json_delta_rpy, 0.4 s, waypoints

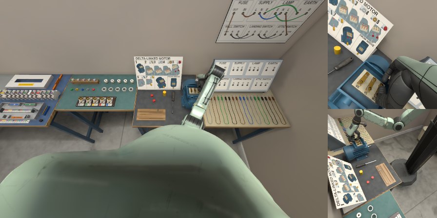R 734 -60 189, -15 -6 -99, 92 35 -16, 4, tips 22 40 128, 24 73 130, 8 53 90, -14 49 79. Base. Camera 92 20 914, 46 15 -88, 31 -95 0

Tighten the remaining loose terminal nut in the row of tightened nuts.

{"arm": {"position": {"x": -0.1, "y": 0.2, "z": 0.2}, "grip": 0.00, "thumb": {"thumb_x": 0.0, "thumb_y": 4.5, "thumb_z": 0.0}, "index": {"index_x": 1.1, "index_y": -6.2, "index_z": 0.1}, "middle": {"middle_x": 0.0, "middle_y": 0.1, "middle_z": -0.3}, "ring": {"ring_x": 0.0, "ring_y": 0.0, "ring_z": -0.4}}, "base": {"forward": 0.2, "left": 0.0, "turn_left": 0.0}}
